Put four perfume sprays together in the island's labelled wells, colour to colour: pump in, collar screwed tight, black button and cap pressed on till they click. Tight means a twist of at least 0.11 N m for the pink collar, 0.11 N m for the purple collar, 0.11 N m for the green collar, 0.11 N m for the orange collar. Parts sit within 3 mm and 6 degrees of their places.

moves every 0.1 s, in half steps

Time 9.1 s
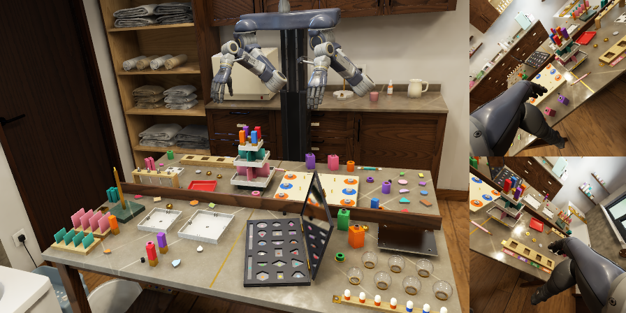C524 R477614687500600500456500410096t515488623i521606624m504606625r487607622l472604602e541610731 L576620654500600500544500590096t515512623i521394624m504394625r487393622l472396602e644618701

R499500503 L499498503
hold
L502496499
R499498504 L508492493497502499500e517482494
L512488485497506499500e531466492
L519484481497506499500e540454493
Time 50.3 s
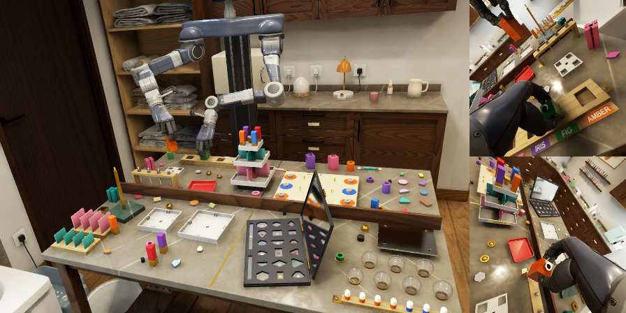C524 R419631612502600496550495414028t515524624i524567626m506567625r490543556l478541551e377582709 L446672659498600500535501594030t515476624i524431625m506431625r490457556l478458551e535612675

Lt500502500i500498500m500498500
Lt500503500i500497500m500497500
Lt500504500i500496500m500496500
Lt500505500i500495500m500495500r500502504l500501504
Lt500503500r500501504l500501503
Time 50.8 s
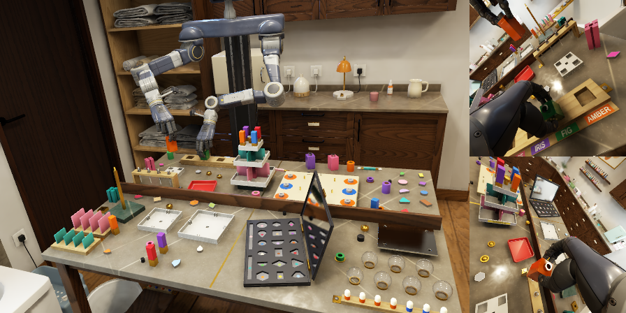C524 R419631612502600496550495414028t515524624i524567626m506567625r490543556l478541551e377582709 L446672659498600500535501594039t515481624i524427625m506427625r490457556l478459551e535612675

R504498506 L502494502r500502507l501502506
R507508526500492500500 L502474502l501501503e500486490
R508518552500482500500 L504448502r500500504l500500503e501478484
R511530578500472500500 L512430499500498500500m501499500r500500502l500500502e509476482
R516536593500466500500e479534557 L526426497500496500500i500499500r500500502l501501502e519478483
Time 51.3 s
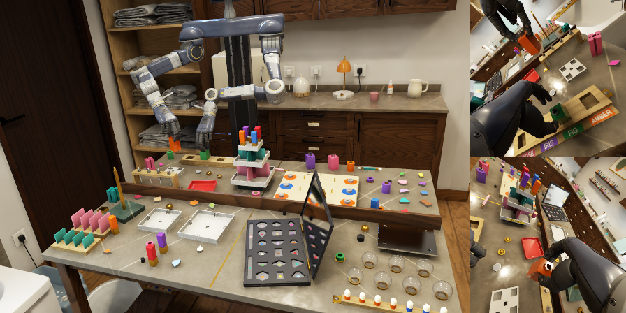C524 R420635622503600496561495421028t515524624i524567626m506567625r490543556l478541551e373586716 L447663659497600500535501594043t515482624i524424625m506424625r490459564l478460557e536609673

R519540601500464500500e481536561 L552444490500492500500l501501502e544486490
R519540603500462500500e487536563 L579470482500488500500t500501500e566498501
R519540603500462500500e491536562 L597488478500486500500r500501501e583504510
R519540601500462500500e495534560 L605496477500484500500i500499500m500499500e589504518
R519540601500464498500e499532558 L607498477500484500500t500501500e591502526
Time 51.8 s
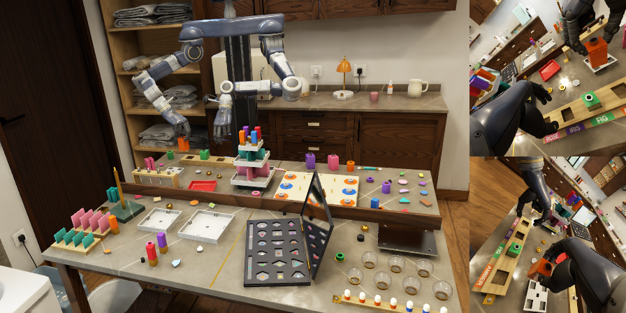C524 R425647650504600496584495447028t515524624i524567626m506567625r490543556l478541551e369595734 L468655654497600500524501597044t515483624i524423625m507424625r490460566l479461559e555608674

R516540595502466498500e500528554 L607498477502484498500t500501500i500499500m500498500e590498532
R511540574502474500500e504522538 L605498477502484498500e588494536
R508538546500482500500 L605500477500484500500t500501500i500499500e586490540
R505524522 L607500475500484500500t500501500e582486546
R502508506502498500500 L607498475500484498500t500502500i500499500m500499500e576482549
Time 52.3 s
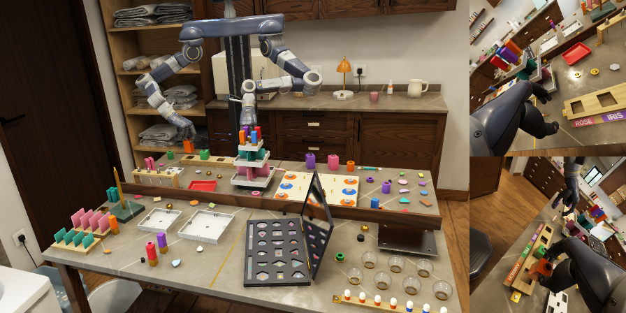C524 R427657666506600497594494466028t515524624i524567626m506567625r490543556l478541551e370601745 L497654647497600500509501600047t515484624i524422625m507422625r490460566l479461559e579606685

L607498475500484498500i500499500e572478551
L605498477500484500500i500498500e567478555
L605498477500484500500i500499500e561476557
L605498477500482500500t500501500i500499500m500499500e553474558
R500498502 L603498477500482500500e547474556
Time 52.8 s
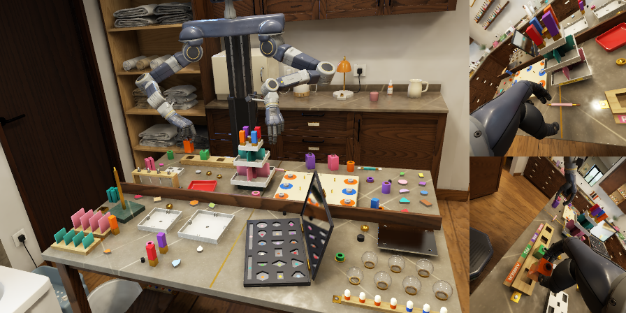C524 R427657666506600498594494465028t515524624i524567626m506567625r490543556l478541551e370601744 L528654640497600499491500600050t515486624i524421625m507420625r490460566l479461559e597600701

L599498478500484500500t500501500i500499500e538476550
L583498480500488498500
L563498487500490498500
L534498494
L510498500
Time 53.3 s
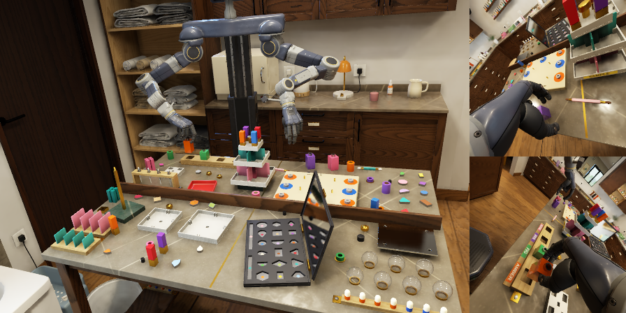C524 R427657666505600498594494465028t515524624i524567626m506567625r490543556l478541551e370601744 L545654636498600499482500598051t515486624i524420625m507420625r490460566l479461559e604595711

hold
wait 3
L498500502
R498500504
Ri498487496m500490496 L498500502
hold
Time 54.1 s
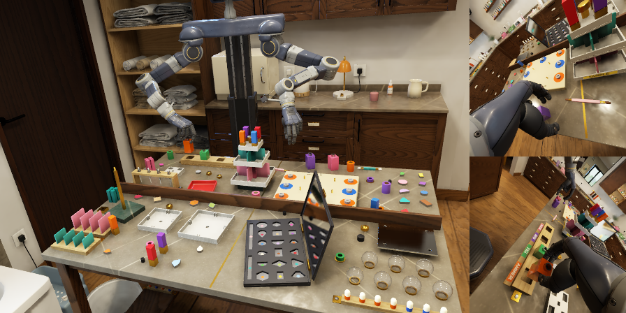C524 R427657666505600498594494465028t515524624i524567626m506567625r490543556l478541551e370601745 L545654636498600499482500598051t515486624i524420625m507420625r490460566l479461559e604595711

hold
R500514502502500502500
R500530504504502502500
R500532504504502502500
R498524504
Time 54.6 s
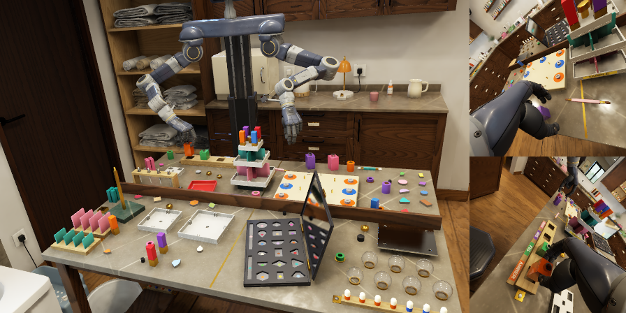C524 R427661667505600500593496464028t515523624i523567626m507567625r490543556l478541551e371603744 L545654636498600499482500598051t515486624i524420625m507420625r490460566l479461559e604595711

R500520504
R498518502
R498510502
hold
hold
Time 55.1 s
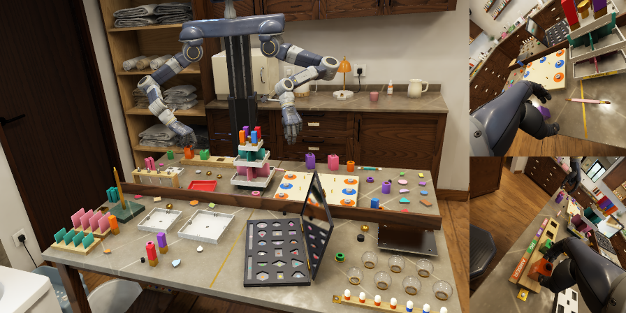C524 R427666667504600500593496464028t515523624i523567626m507567625r490543556l478541551e372605744 L545654636498600499482500598051t515486624i524420625m507420625r490460566l479461559e604595711

R500508502
R500518502
R500520502
R500516502e502500496
hold
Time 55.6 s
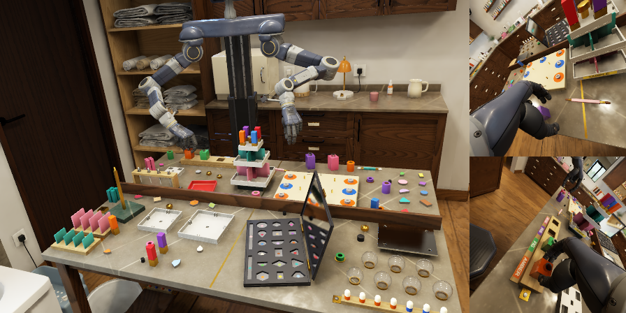C524 R427669667504600500593496464028t515523624i523567626m507567625r490543556l478541551e373606744 L545654636498600499482500598051t515486624i524420625m507420625r490460566l479461559e604595711

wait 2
Rt501512498i500493499m500495499
Rt501500500i500499500m500499500
Rt500498500i500502500m500501500
R500500502t500498500i499503500m500503500
Rt500497500i500504500m500504500
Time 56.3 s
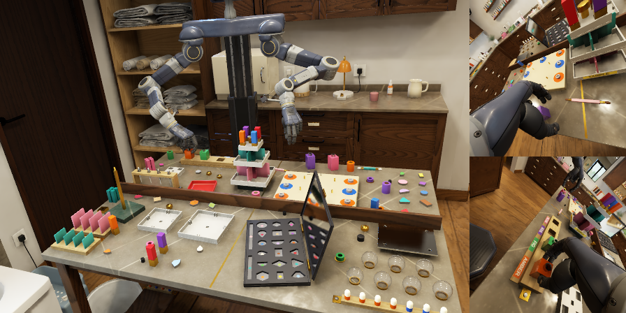C524 R427670667504600500593496464034t515521625i523569626m507569625r490543556l478541551e373606744 L545654636498600499482500598051t515486624i524420625m507420625r490460566l479461559e604595711

Rt500494500i500507500m500507500r500499502l500499501
Rt500497500r500497503l501498505
Rr500498506l500499504
R500494502r500499504l500499503
R500474502r500500503l501499505
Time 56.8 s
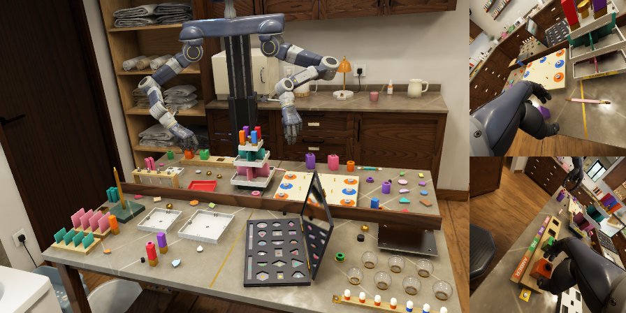C524 R427669667504600500593496464043t515517625i524576626m507576625r490541561l478540555e373606744 L545654636498600499482500598051t515486624i524420625m507420625r490460566l479461559e604595711

R498450500t500501500r500500502l501499504
R490434492500504500500r500500502l501500504
R477434481500510500500t500502500i500498500m500499500r500500504
R458454460500522500500r500500502e487474487
R441476441500530500500r500500502e491480480
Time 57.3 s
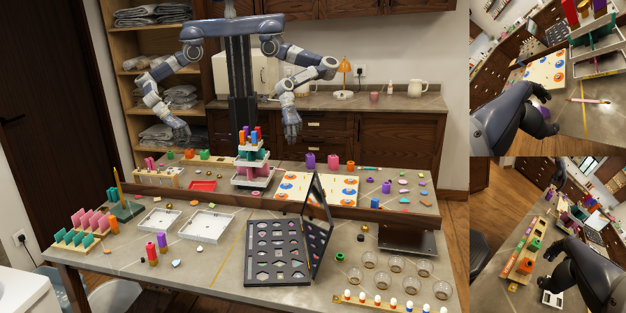C524 R420655660504600500589497454041t515519625i523574626m507575625r490540565l479539560e370600743 L545654636498600499482500598051t515486624i524420625m507420625r490460566l479461559e604595711

R429488431498536500500t500507499i500496499m500497499l500500499e497488478 L500498502
R427492429498538500500t500503500i500498500m500497500r500500501l500499500e501492476
R425494429498538502500t500506499i500496499m500497499l500500499e501488470
R427494429498536502500t500501500i500499500m500498500l500500501e502488464
R427494429498536500500t500503500i500498500l500501500e504488462
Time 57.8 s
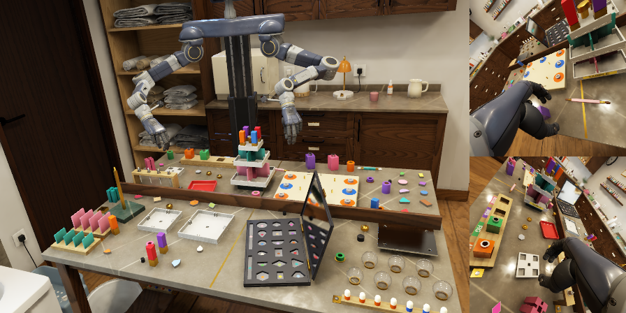C524 R401653642503600498570496429032t515524624i523570625m507572625r490540566l479539559e369596736 L545654636498600499482500598051t515486624i524420625m507420625r490460566l479461559e604595711

R427494429498538500500t501509498i500496499m500496499r500500497l500501498
R427494427498538502500t500501500i500499500m499500500r499500500l501500500
R427494429498536502500t500505499i500497500m500497500r500500499l501500499
R431498435498534502500t499496501i500500501m500499501r500500502l500499501
R441508445498530502500t500503500i500498500m500498500r501500500e518488451
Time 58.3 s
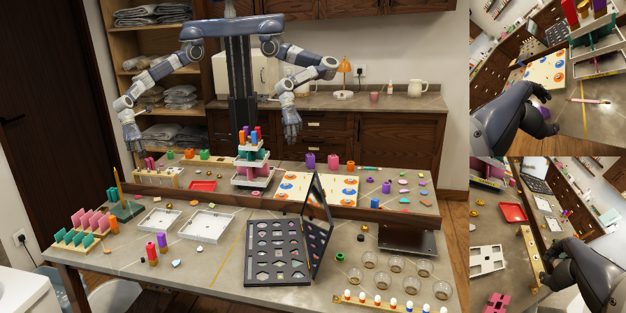C524 R380652620502600496539496408025t515528624i523567625m506568625r490540565l479539559e372593723 L545654636498600499482500598051t515486624i524420625m507420625r490460566l479461559e604595711

R467528467498518502500t500497501i500501500m500499500r500500501e516498465
R488542491e517516481
R498532502500502502500i500501500
hold
hold
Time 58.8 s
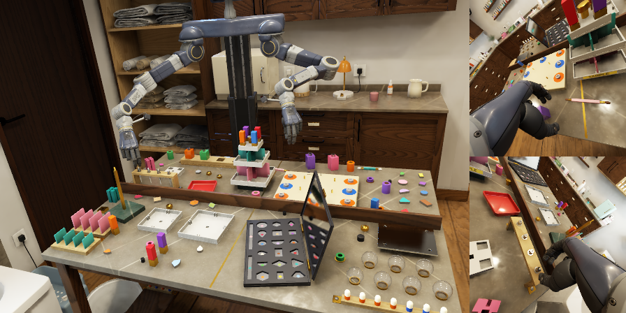C524 R377659617501600496533496406027t515526624i523568625m506568625r490540566l478539559e375594718 L545654636498600499482500598051t515486624i524420625m507420625r490460566l479461559e604595711

hold
hold
R502512502
R504524502t500504500i500496500m500497500
R504528504t500505500m500496500
R502526504i500495500
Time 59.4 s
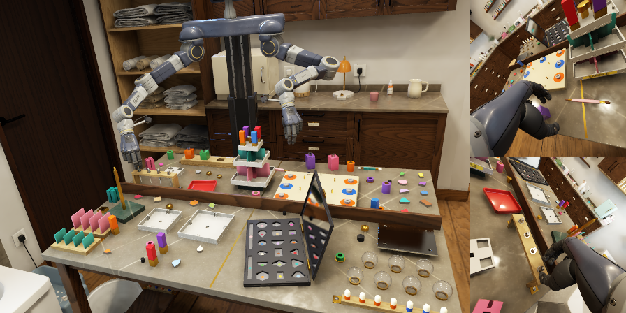C524 R377663617501600496533496406021t515529624i524565625m506565625r490540566l478539559e377597718 L545654636498600499482500598051t515486624i524420625m507420625r490460566l479461559e604595711

R500516502500498500500t500504500i500495500m500496500
Rt500504500i500495500m500496500
Rt500504500i500495500m500496500
Rt499504500i500495500m500496500
Rt499504500i500495500m500496500
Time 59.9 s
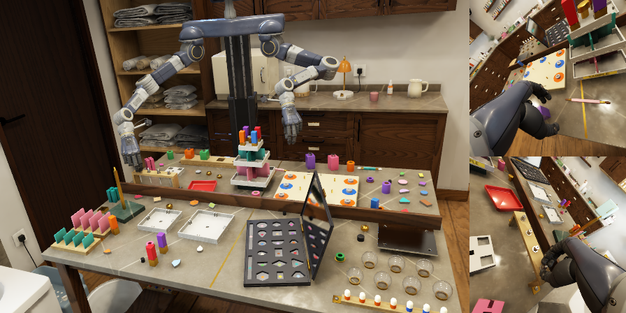C524 R377666617501600496534496406010t516534624i524559625m506560625r490540566l478539559e378598717 L545654636498600499482500598051t515486624i524420625m507420625r490460566l479461559e604595711

Rt500504500i500495500m500496500
Rt501500500i500499500m500496501
Rm500498500
R502496502t501506498i499496499m500499499
R502476504t501512496i499494498m500498498r500500497l501501498
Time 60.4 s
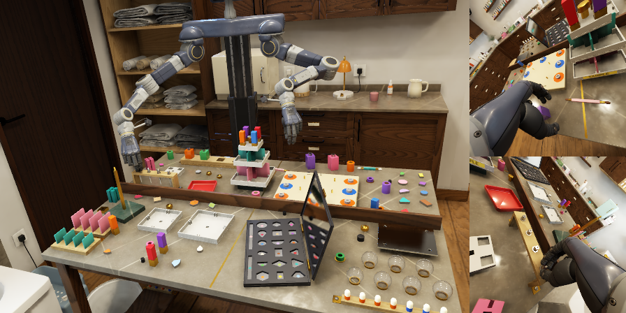C524 R377665617501600496534496406006t515535625i524556626m506556626r490540566l478539559e378598717 L545654636498600499482500598051t515486624i524420625m507420625r490460566l479461559e604595711

R500450504l501501497
R500430504t500510497m500497498r500500497e478466509
R506424508r500500497l501500498e477462513
R525440527500500498500i498494498m499496498r500500497l500500498e473474531
R546464548l500500498e472486549
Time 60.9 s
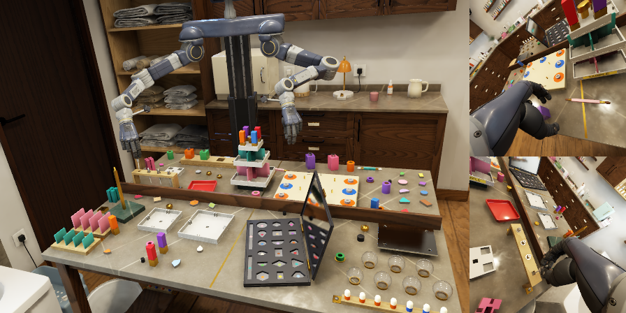C524 R379650620501600496534496406003t514538624i524555626m506557625r490540561l479540556e372590722 L545654636498600499482500598051t515486624i524420625m507420625r490460566l479461559e604595711

R563480565t502510497r500500497l500500498e473492563
R571488573500500498500t502511497i499493498m500495498l500501498e477494565
R575492577t502512496i499493497r500501497l500501498e483496559
R577494577l500501498e486496553
R577494575502500498500i498493497l500501498e490498548
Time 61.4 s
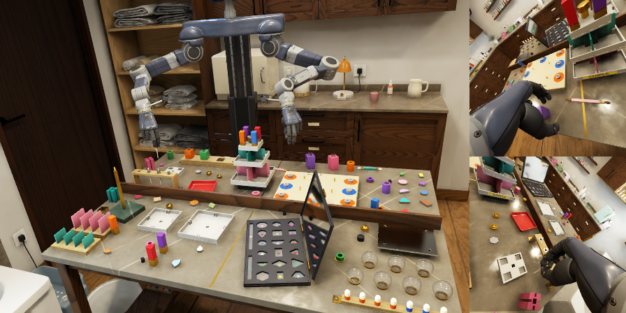C524 R398646639502600496534495406002t514538624i524555625m506557625r490541558l478541552e365589739 L545654636498600499482500598051t515486624i524420625m507420625r490460566l479461559e604595711

R575492575502500496500m500494497r500501499e494500544
R575492577e498504540
R575494577e500508538
R573494575r499501499
R569494571
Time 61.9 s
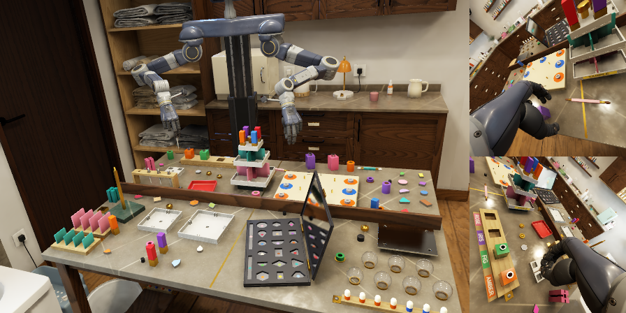C524 R416645657503600496534495406003t515538624i524555625m506557625r490542557l478541551e365590751 L545654636498600499482500598051t515486624i524420625m507420625r490460566l479461559e604595711

R552506554502500498500
R533516533
R517514517
hold
hold
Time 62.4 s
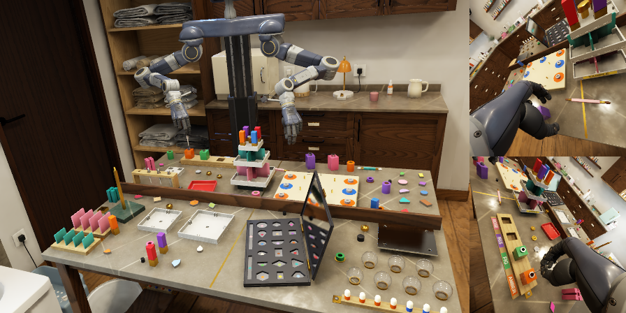C524 R427647667504600497534496406003t515538624i524555625m506557625r490542556l478541551e367595755 L545654636498600499482500598051t515486624i524420625m507420625r490460566l479461559e604595711

hold
R496510504498500500500
R496524506496500500500
R498534506
R500540502
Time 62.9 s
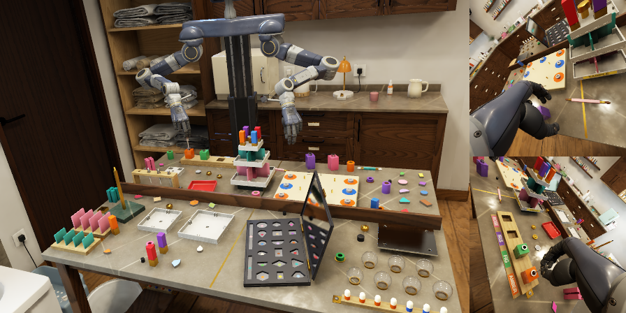C524 R426651668504600495534494406003t515538624i524555625m506557625r490542556l478541551e368598758 L545654636498600499482500598051t515486624i524420625m507420625r490460566l479461559e604595711

R500542502
R500542502
R500540502
R500536502
R500520502
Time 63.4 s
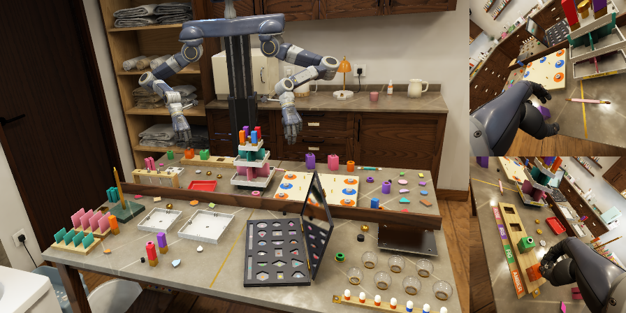C524 R426663668504600495534494406003t515538624i524555625m506557625r490542556l478541551e371603759 L545654636498600499482500598051t515486624i524420625m507420625r490460566l479461559e604595711

hold
hold
Rt501506498i499497499m500497499
R500500502500498500500t500499500i500499500m500499500
Rt500498500i500502500m500502500
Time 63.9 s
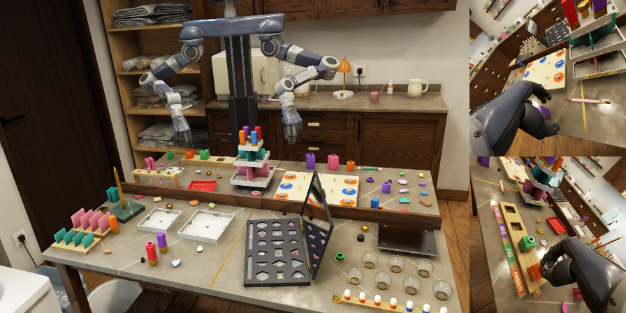C524 R426663668504600495535494406004t514537624i524555626m506557625r490542556l478541551e371603759 L545654636498600499482500598051t515486624i524420625m507420625r490460566l479461559e604595711

Rt500498500i500503500m500503500
Rt500497500i500504500m500504500
Rt500493500i500509500m500508500r500499502l500499501
Ri500507500r501497503l501497503
Rt501496500m500503500r500499506l501498505
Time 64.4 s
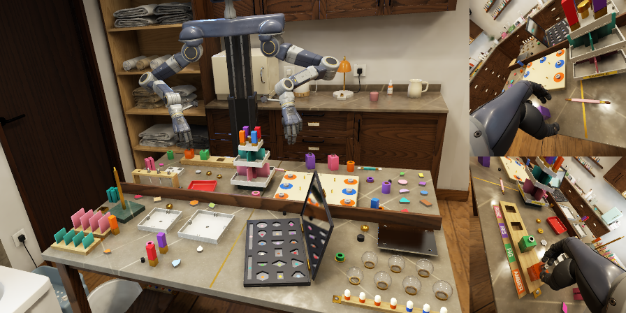C524 R426664668504600495535494406020t514530624i524564625m506565625r490540558l478539553e371603759 L545654636498600499482500598051t515486624i524420625m507420625r490460566l479461559e604595711

R500494502t501498500m500500501r500499504
R498476500r500500503l500500502
R494458492500504500500m500500501r500500502l500501503
R476462465500514500500m500501500r500500502l500500504e491488472
R457476438500524500500t500499500i500501500r500500502l500500503
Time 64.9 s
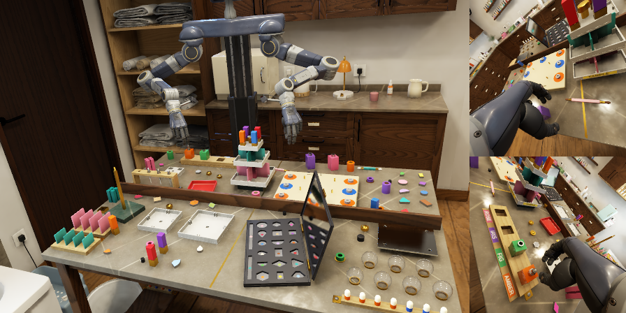C524 R422657662504600495528494404021t515529624i524565625m506565626r490540564l478539559e369601756 L545654636498600499482500598051t515486624i524420625m507420625r490460566l479461559e604595711

R445486422500530502500r500500502
R442490416500532502500t500498500i500501500m500501500r500500502
R442490414500532502500t500499500e507504438
R442490416500532502500t500499500i500501500m500501500e507498434
R440490417500532502500e511496433
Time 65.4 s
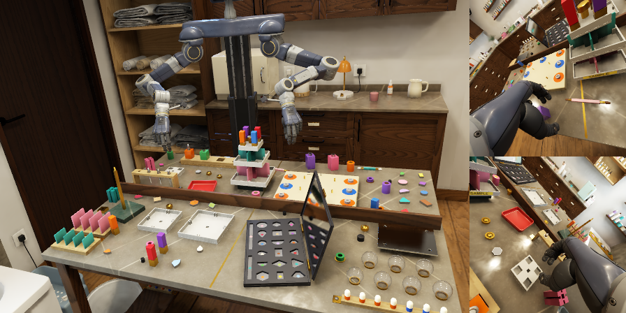C524 R406654639502600496498496400024t515527624i524566626m506566625r490540566l478539559e371602740 L545654636498600499482500598051t515486624i524420625m507420625r490460566l479461559e604595711

R440492417500532502500t500499500i500501500m500501500e513492431
R442492414498532502500e517488427
R442492416498532502500t500499500i500501500m500501500e521486427
R447496424500530502500e523484431
R455506436500524502500e525488439
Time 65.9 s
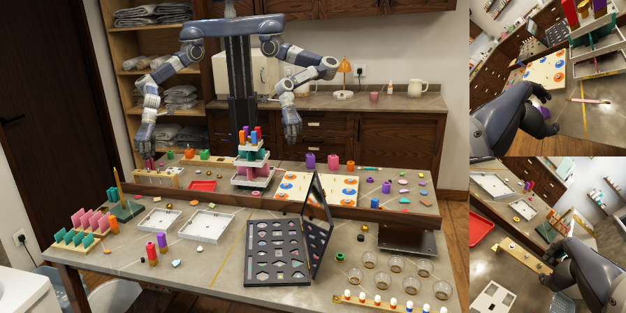C524 R392653618500600496472497404026t515526624i524567626m506567625r490540566l478539559e376598721 L545654636498600499482500598051t515486624i524420625m507420625r490460566l479461559e604595711

R472526463498514502500e522502463
R489540488498506502500
R498530502
R500510504
hold
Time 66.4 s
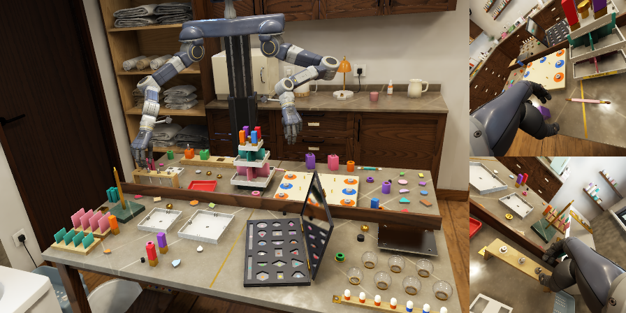C524 R389659613499600496465496406026t515526624i524568626m506568625r490540566l478539559e379600716 L545654636498600499482500598051t515486624i524420625m507420625r490460566l479461559e604595711

hold
R500512504
R500524504t500503500i500495500m500495500
R500528504t500504500i500494500
R500526502t500504500i500494500m500494500
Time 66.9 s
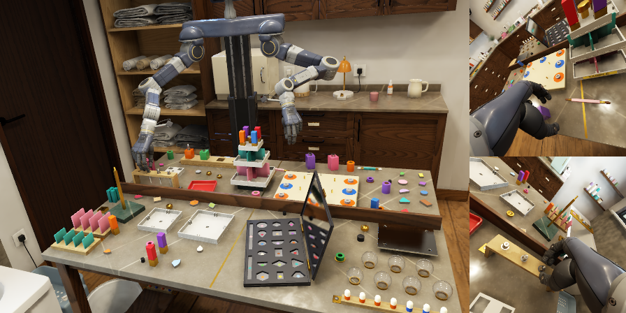C524 R389664613499600496466496406019t515529624i524563626m506563626r490540566l478539559e381602717 L545654636498600499482500598051t515486624i524420625m507420625r490460566l479461559e604595711

R500516502t500504501i500494500m500494500
Rt500503500i500494500m500494500
Rt500504500i500494500m500494500
Rt500506500i500494500m500494500
Ri500494500m500494500
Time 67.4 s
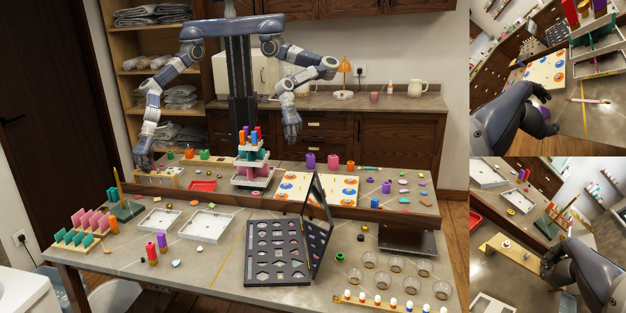C524 R389666613499600496466496406006t515534625i524555626m506555626r490540566l478539559e381603717 L545654636498600499482500598051t515486624i524420625m507420625r490460566l479461559e604595711

Rt500503500m500497500
Rt500505498i499497498m500497498l501500500
R500500504t501510496i498495497m499495496r500500498l501500498
R500496504t502514495i498494497m499494496r500500497
R500474502l501500497
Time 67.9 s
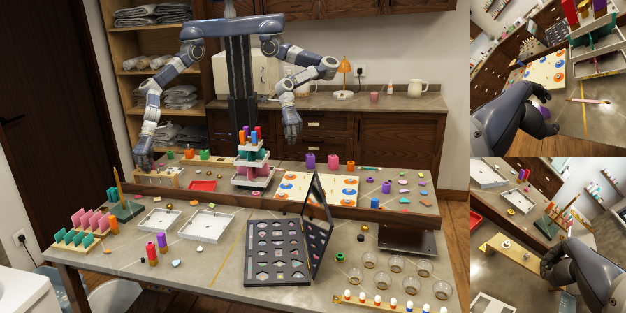C524 R389665613499600496466496406003t515536624i524554625m506554625r490540564l479539558e381603717 L545654636498600499482500598051t515486624i524420625m507420625r490460566l479461559e604595711

R500448502i498493498r500500497e486476497
R502428506t501512496m500494497r500500497l501500498e480468499
R508424510500498500500l500500498e482470501
R531442527500494500500i498493497r500500497l500500498e483482515
R556466548502490498500
